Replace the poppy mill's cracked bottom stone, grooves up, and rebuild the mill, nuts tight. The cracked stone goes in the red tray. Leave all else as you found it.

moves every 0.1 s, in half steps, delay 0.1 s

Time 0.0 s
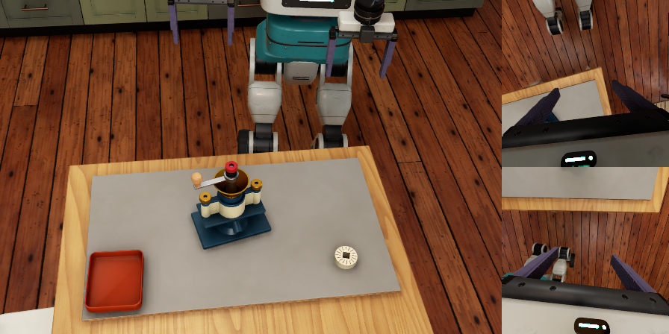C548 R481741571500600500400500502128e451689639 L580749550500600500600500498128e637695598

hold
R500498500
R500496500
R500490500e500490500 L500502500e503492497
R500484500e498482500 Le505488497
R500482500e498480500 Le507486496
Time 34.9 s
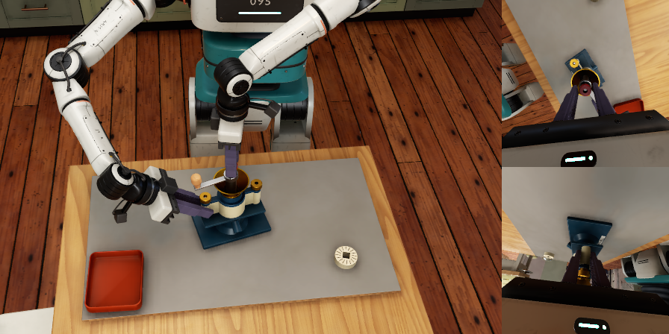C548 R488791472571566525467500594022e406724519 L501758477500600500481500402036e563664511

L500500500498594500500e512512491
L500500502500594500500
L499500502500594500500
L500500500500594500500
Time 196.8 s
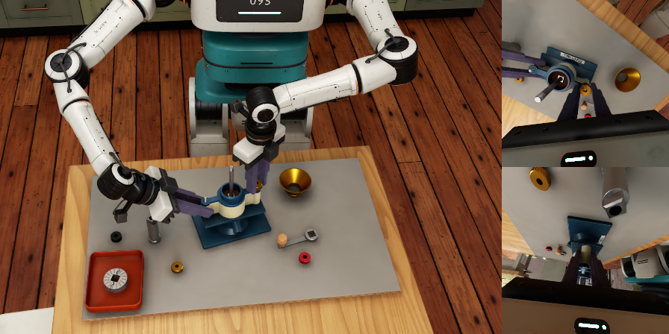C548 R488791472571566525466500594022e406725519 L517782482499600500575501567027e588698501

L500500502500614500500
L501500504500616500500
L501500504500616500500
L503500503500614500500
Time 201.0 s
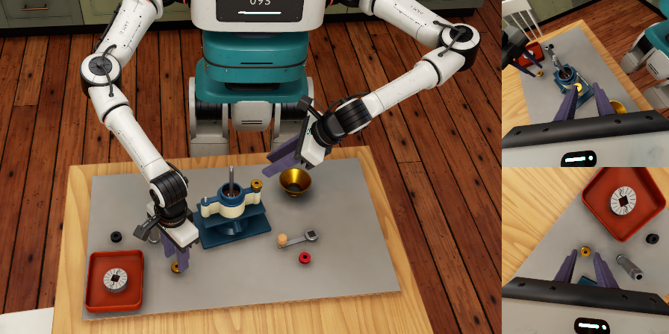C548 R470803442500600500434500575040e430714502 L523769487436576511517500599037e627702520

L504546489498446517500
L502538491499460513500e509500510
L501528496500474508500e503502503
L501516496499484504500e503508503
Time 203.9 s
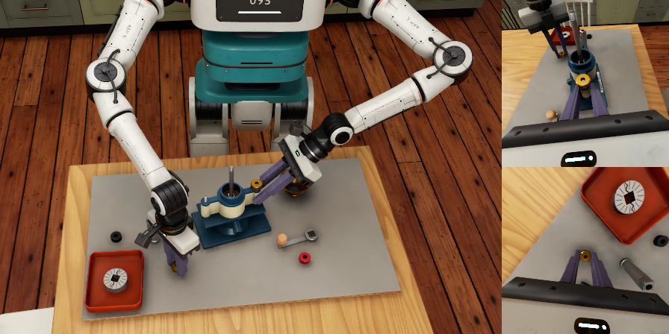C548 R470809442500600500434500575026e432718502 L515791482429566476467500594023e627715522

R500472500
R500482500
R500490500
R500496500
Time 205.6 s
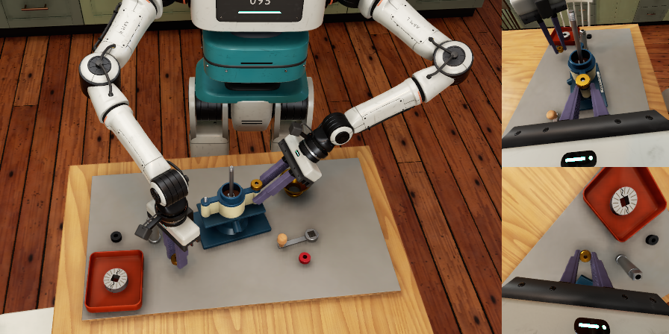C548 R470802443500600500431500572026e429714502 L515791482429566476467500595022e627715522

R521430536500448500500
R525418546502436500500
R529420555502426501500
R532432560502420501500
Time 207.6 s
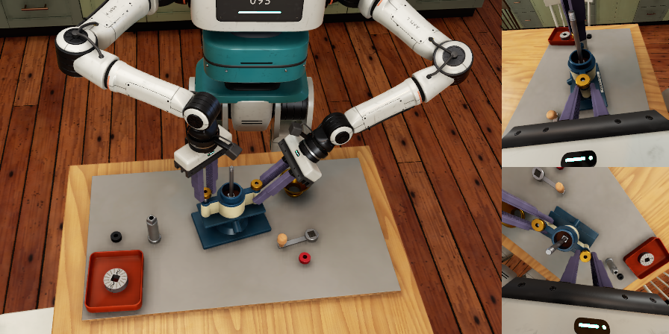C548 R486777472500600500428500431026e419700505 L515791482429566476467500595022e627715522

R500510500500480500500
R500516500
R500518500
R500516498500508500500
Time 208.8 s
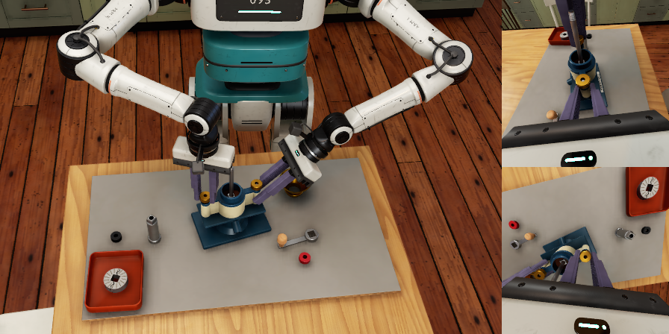C548 R486780472500600500406500533026e420702505 L515791482429566475467500595022e627715522

R500506498498610500500
R500506498498610500500e498496500
R498506499500610500500 Le500498498
R498504499500610500500
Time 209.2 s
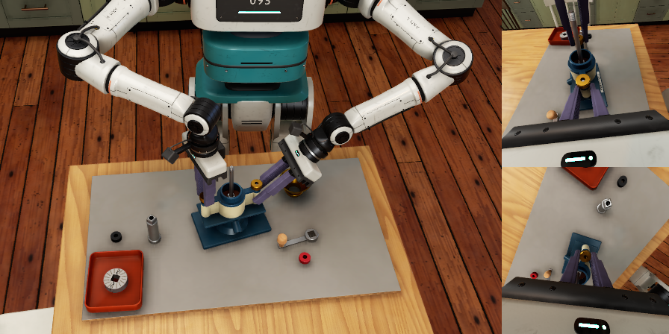C548 R486780472500600500461500592026e420703505 L515791482429566476467500595022e627715522

R498504499498610500500
R498504500500608500500
R498504500500610500500
R498504500500610500500
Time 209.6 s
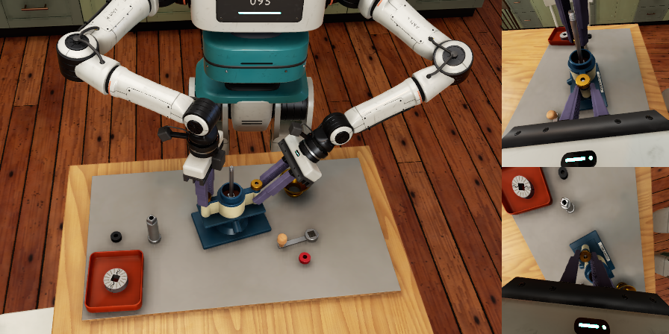C548 R486780472500600500541500591026e420703505 L515791482429566476467500595022e627715521

R498504500500610500500
R498504500500610502500
R498504500500608500500
R498504500500608500500
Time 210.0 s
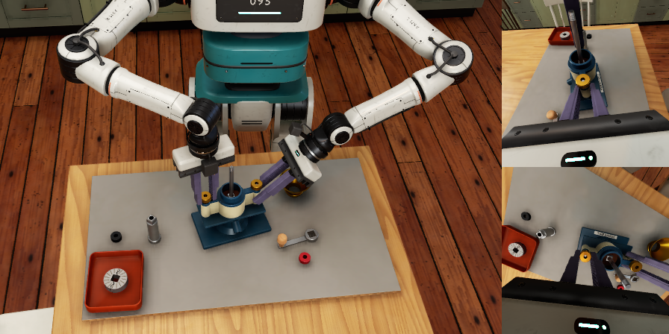C548 R486780471500600500595500531026e419704505 L515791482429566476467500595022e627715521

R500504500500610502500e500498500
R500504500500610500500
R500504502500610500500
R500504502500610500500
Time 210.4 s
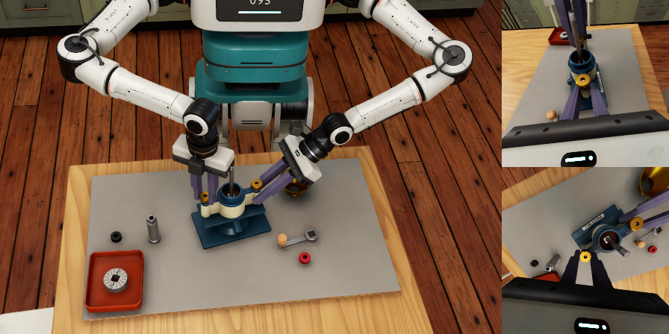C548 R486780471500600500592500461026e419705506 L515791482429566476467500595022e627715521

R500504500500610500500
R500504500500610500500
R500504500500608500500e500500500
R500504500500602500500
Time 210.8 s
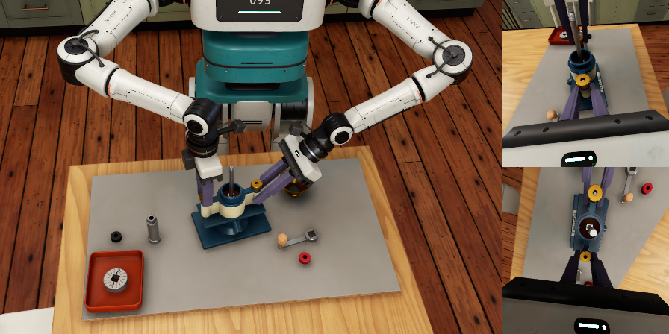C548 R486780472500600500523500403026e419706506 L515791482429566476467500595022e627715521

R500504500500564500500
R500504500500522500500
hold
hold
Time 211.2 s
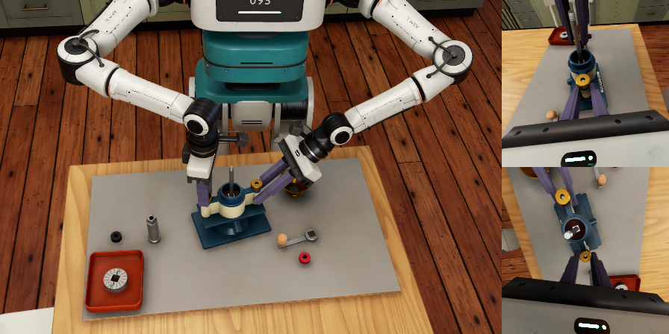C548 R486780472500600500485500401026e419706506 L515791482429566476467500595022e627715521

R500504500500504500511
R500504500500498500500
R500504500500458500500
R500504500500414500500
R500504500500396500500
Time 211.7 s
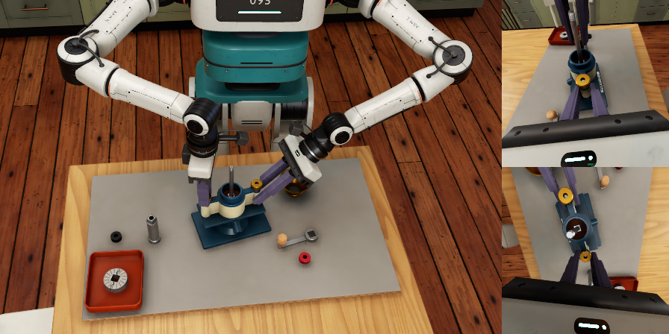C548 R486780472500600500497500400026e419706506 L515791482429566476467500595022e627715521

R502500500500392500500
R500500500500392500500
R500500500500392500500e503488497
R500500500500392500500
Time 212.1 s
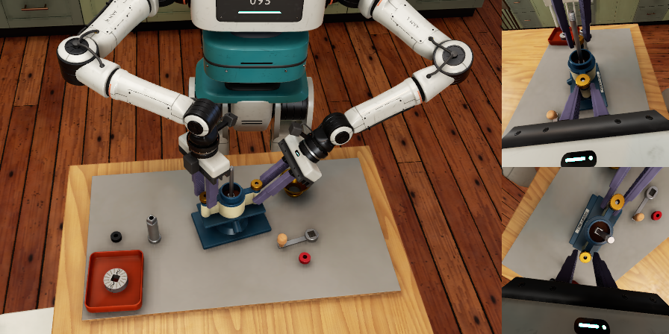C548 R486781472500600500571500429037e419706506 L515791482429566476468500595022e627715521

R502498500500394500500
R500500500500394500500
R500500498500392500500
R500500500500392500500
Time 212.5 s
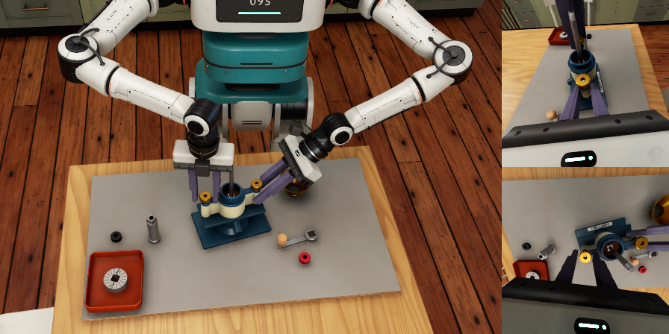C548 R486781472500600500600500504037e420704505 L515791482429566476468500595022e627715521

R500500500500394500500
R500500500500394500500
R500500500500392500500
R500500500500392500500e500492500
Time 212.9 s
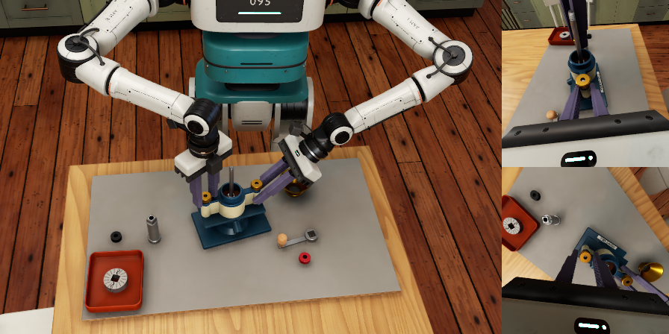C548 R486781472500600500565500576037e419704505 L515791482429566476468500595022e627715521

R500502500500392500500
R500502500500392500500
R500500500502394501500
R500498498502394501500
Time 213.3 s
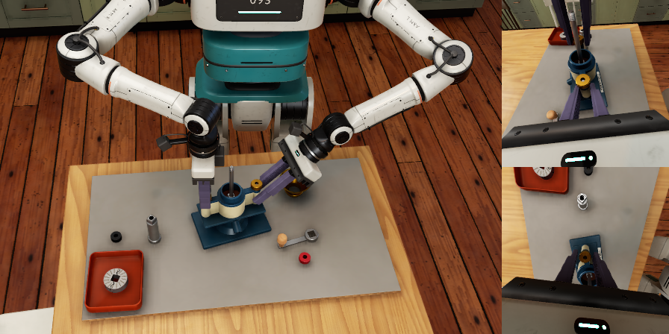C548 R486781472500600499488501599037e419703505 L515791482429566476468500595022e627714521

R500500500500392500500
R500500500500392500500
R500500500500394500500
R500500500500394500500e498492500
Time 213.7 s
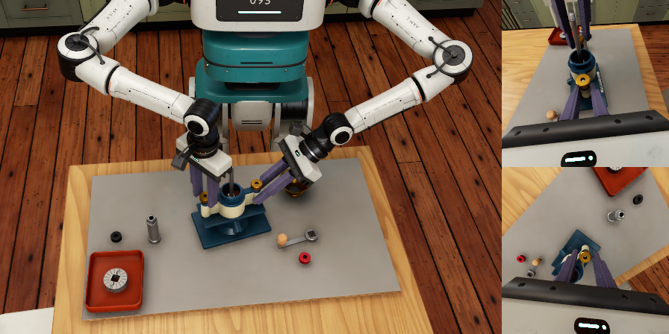C548 R486781472500600500419500559037e420703505 L515791482429566476468500595022e627714521

R500500500500392500500
R500500500500392500500
R500500500500392500500
R500502500500394500500
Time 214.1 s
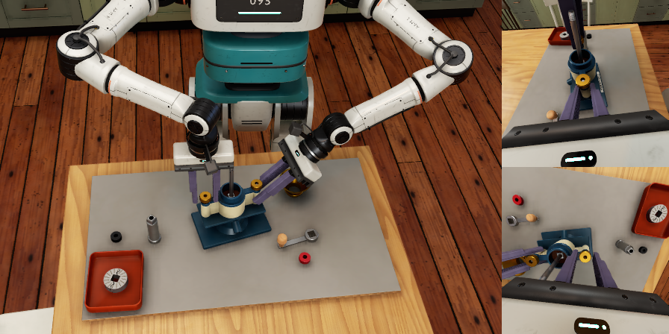C548 R486781472500600500402500480037e419702505 L515791482429566476468500595022e627715521

R500502498500400502463
R500500498500434502500
R500500500500472500500
R500500500500492500500
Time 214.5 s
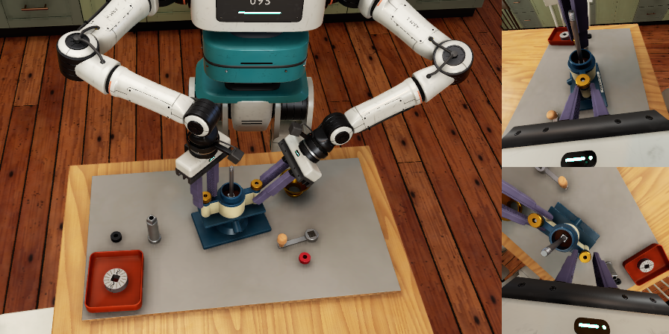C548 R486781472500600500437500423037e420702505 L515791482429566476468500595022e627715521

R500500500500506500500
R500500500500546500500
R500500500500586500500e500498500
R500500500500604500500
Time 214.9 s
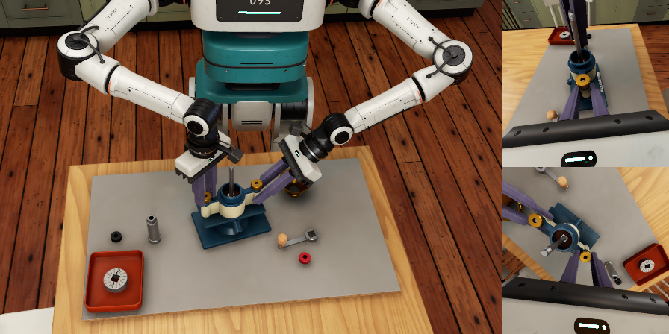C548 R486781472500600500428500430026e420703505 L515791482429566476468500595022e627715521

R500500498500608500500
R500500498500608500500
R500500498500608500500e498494500
R500500498500608500500
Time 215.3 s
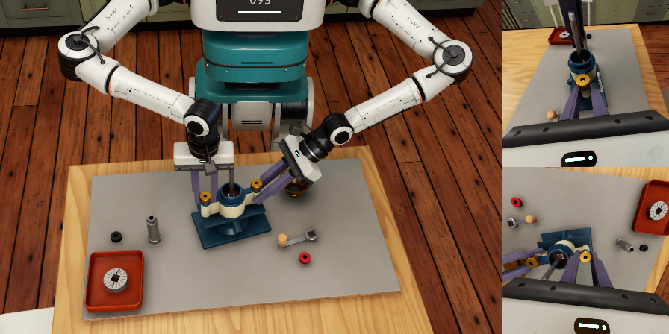C548 R486781472500600500400500494026e420703505 L515791482429566476468500595022e627714521

R500500498500608500500
R500500498498608500500
R500500498498608500500
R500500498500608500500
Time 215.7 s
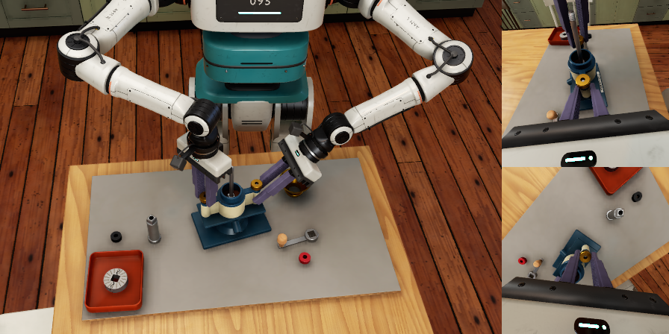C548 R486781472500600500436500576026e420703505 L515791482429566476468500595022e627715521

R498500499500608500500
R498500500498608500500
R498500500498608500500
R498500500500608500500e500498500
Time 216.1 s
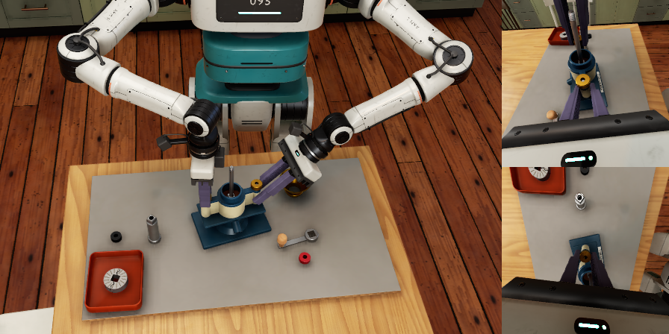C548 R486781472500600500513500599026e420704505 L515791482429566476468500595022e627715521

R498500500500608500500
R498500500500608500500
R498500500500608502500
R498500500500606502500
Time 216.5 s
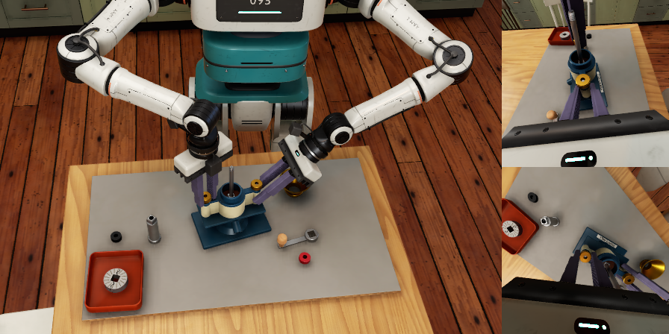C548 R486781472500600500582500557026e419704505 L515791482429566476468500595022e627715521

R498500500500608502500
R500500500500608502500e500500500
R500500500500608502500
R500500500500608502500
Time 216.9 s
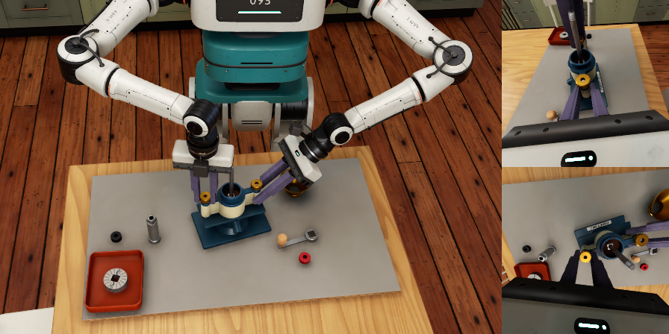C548 R486781472500600500599500489026e419705506 L515791482429566476468500595022e627715521

R500500500500608502500
R500500500500608500500e500500500
R500500500500608500500
R500500500500608500500
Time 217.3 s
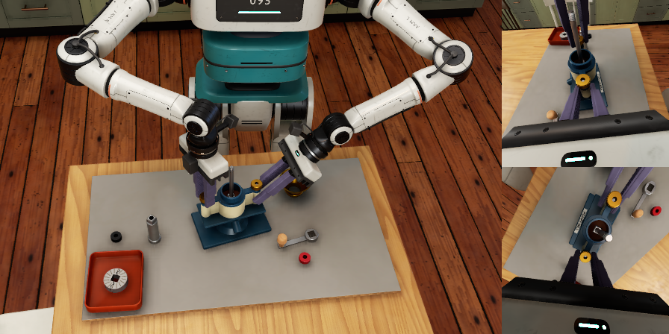C548 R486781472500600500559500419026e419706506 L515791482429566476468500595022e627715521

R500500500500600500500
R500500500500562500500
hold
hold
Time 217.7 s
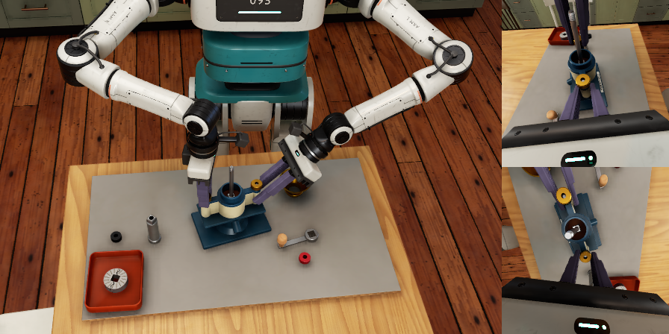C548 R486781472500600500487500401026e419707506 L515791482429566476468500595022e627715521

hold
R500500500500502500510
R500500500500496500500
R500500500500458500500
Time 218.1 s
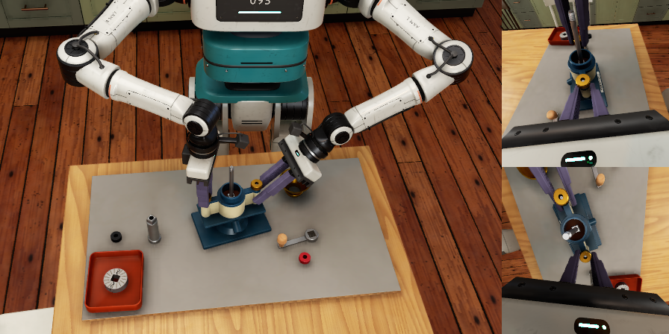C548 R486781472500600500483500401026e419707506 L515791482429566476468500595022e627715521

R500500500500414500500e503490497
R500500500500396500500
R500500500500394500500
R500500500500392500500
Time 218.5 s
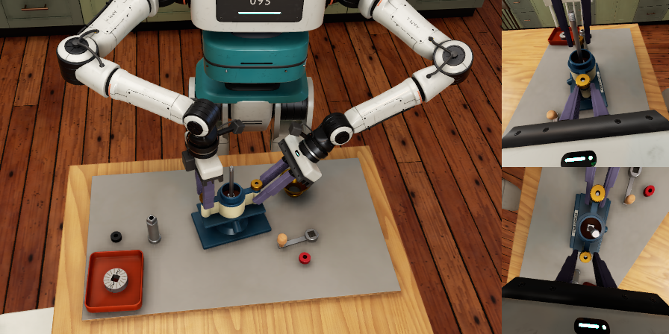C548 R486781472500600500545500411036e419706506 L515791482429566476468500595022e627715521

R500500500500392500500
R500500500500392500500
R500500498500392500500
R501500498500394500500e505492497
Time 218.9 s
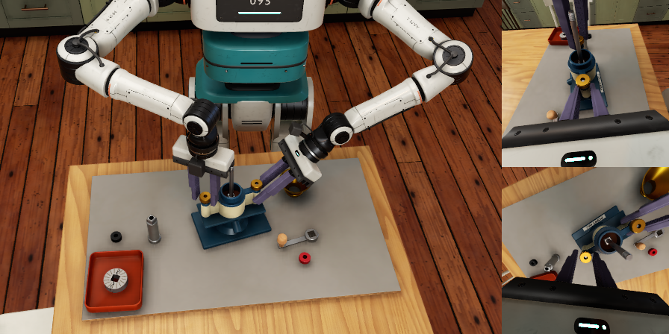C548 R486781472500600500596500473036e419705506 L515791482429566476468500595022e627715521

R502500500500394500500
R500500502500392500500
R499500502500392500500
R500500500500392500500
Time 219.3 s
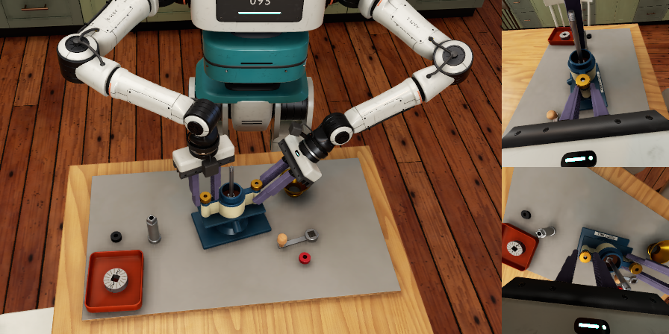C548 R486781472500600500585500552036e420704505 L515791482429566476468500595022e627715521

R500500498500392500500
R500500498500394500500
R500500500500394500500e500494500
R500500500500392500500
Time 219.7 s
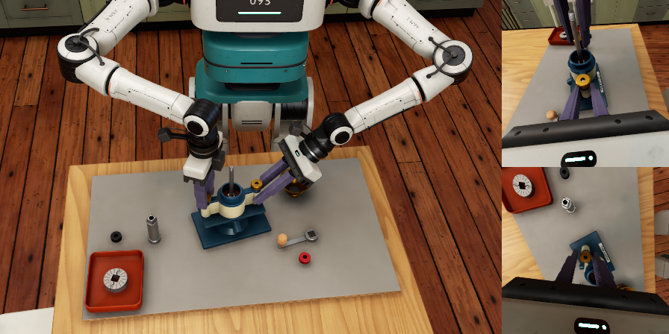C548 R486781472500600500520500598036e419704505 L515791482429566476468500595022e627715521

R500500500500392500500
R500502500500392502500
R500500500500392502500
R500500500502394500500
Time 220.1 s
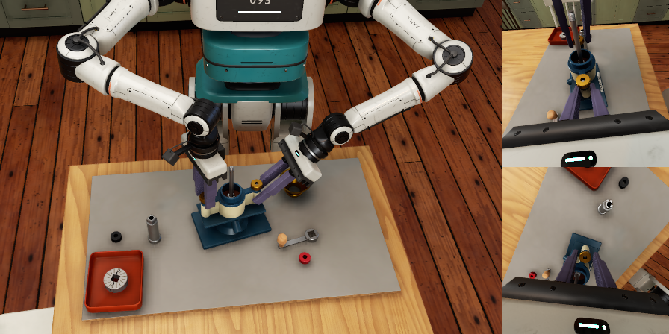C548 R486781472499600499441500581036e420703505 L515791482429566476468500595022e627714521

R500500500502394500500e498494500
R500500500500392500500
R502500500500392500500
R500500500500392500500
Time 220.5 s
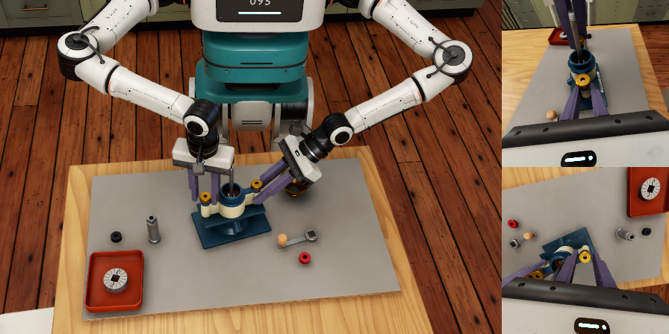C548 R486781472500600500401500511036e420703505 L515791482429566476468500595022e627715521

R500500500500392500500
R500500500500394500500
R500500500500400500464e505492497
R500500500500434500500
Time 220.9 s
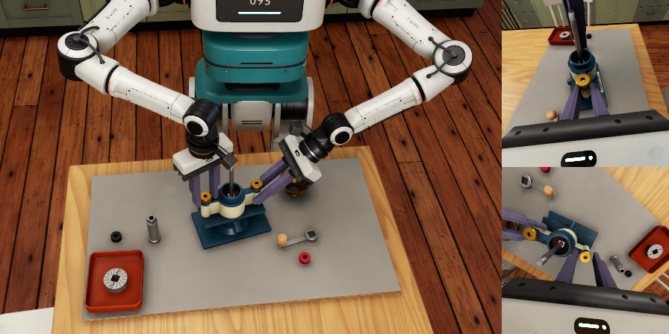C548 R486781472500600500424500435036e419703505 L515791482429566476468500595022e627715521

R500500500500472500500
R500500500500492500500
R500500500500506500500
R500500500500546500500
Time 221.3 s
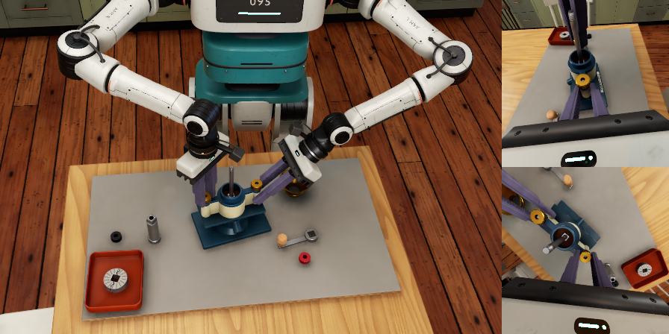C548 R486781472500600500439500421026e420702505 L515791482429566476468500595022e627715521

R500500500500586500500
R500500500500604500500
R500500500500608500500
R500500500500608500500
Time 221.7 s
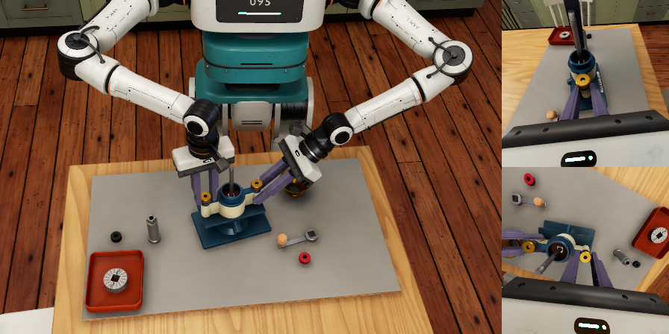C548 R486781472500600500404500473026e420702505 L515791482429566476468500595022e627715521

R500500500500608500500
R500500500500608500500e500496500
R500500500500608500500
R500500500500608500500
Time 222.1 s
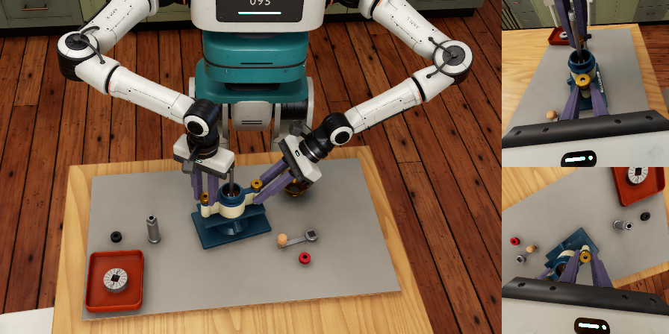C548 R486781472500600500410500544026e420703505 L515791482429566476468500595022e627715521

R500500500500608500500
R500500500500608500500
R500500500500608500500
R500500500500608500500
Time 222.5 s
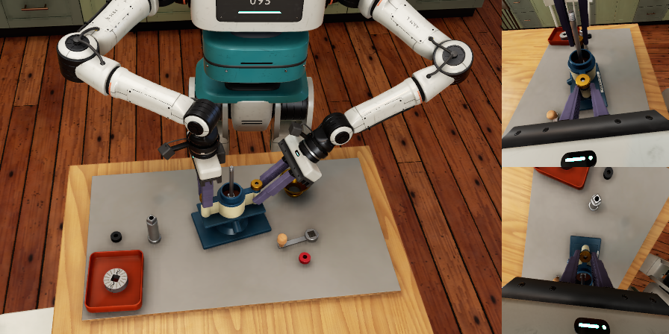C548 R486781472500600500482500598026e420703505 L515791482429566476468500595022e627715521

R500500500500608500500e500498500
R500500500500608500500
R500500500500608500500
R500500500500608500500
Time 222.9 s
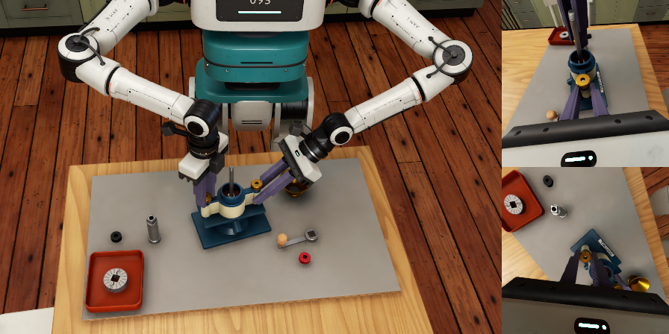C548 R486781472500600500552500585026e420704505 L515791482429566476468500595022e627714521

R500500500500608500500
R500500500500608500500e498496500
R500500500500608500500
R500500500500608500500
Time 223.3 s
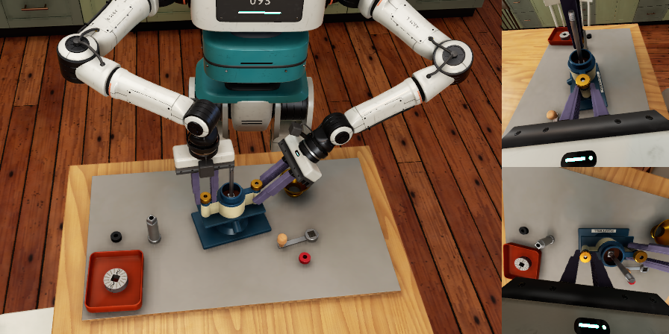C548 R486781472500600500600500509026e420704505 L515791482429566476468500595022e627715521

R500500500500606500500
R500500500500606500500
R500500500500608500500
R500500500500608500500
